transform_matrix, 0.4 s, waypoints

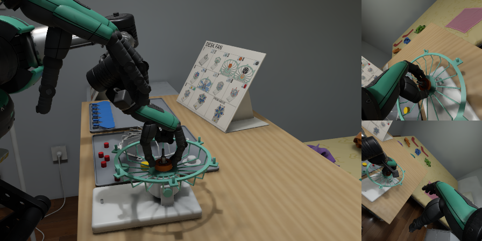R 420 -239 322, 0 0 -100, 91 42 0, 96, tips 15 -12 123, 21 106 124, 4 106 125, -13 107 122, -28 104 102. L 491 4 111, 0 0 -100, -96 -27 0, 31, tips 15 -22 124, 23 -68 125, 6 -68 125, -9 -40 61, -20 -39 55. Base. Camera 540 -647 442, -2 94 -34, 100 2 -1
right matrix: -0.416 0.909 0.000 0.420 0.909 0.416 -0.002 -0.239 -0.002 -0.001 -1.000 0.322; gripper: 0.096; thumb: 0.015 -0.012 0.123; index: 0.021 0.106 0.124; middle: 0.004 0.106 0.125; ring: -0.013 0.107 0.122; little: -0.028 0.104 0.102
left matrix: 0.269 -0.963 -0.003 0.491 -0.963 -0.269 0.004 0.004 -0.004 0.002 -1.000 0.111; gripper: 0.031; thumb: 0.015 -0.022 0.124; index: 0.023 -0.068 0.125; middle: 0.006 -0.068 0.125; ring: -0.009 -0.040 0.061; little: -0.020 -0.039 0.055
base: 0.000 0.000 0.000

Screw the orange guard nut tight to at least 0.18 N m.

right matrix: -0.416 0.910 0.000 0.420 0.909 0.416 -0.002 -0.239 -0.002 -0.001 -1.000 0.322
left matrix: -0.174 -0.985 -0.004 0.490 -0.985 0.174 0.001 0.003 -0.001 0.004 -1.000 0.113; gripper: 0.015; thumb: 0.018 -0.053 0.114; index: 0.021 -0.051 0.120; middle: 0.006 -0.052 0.118; ring: -0.010 -0.041 0.058; little: -0.021 -0.040 0.052
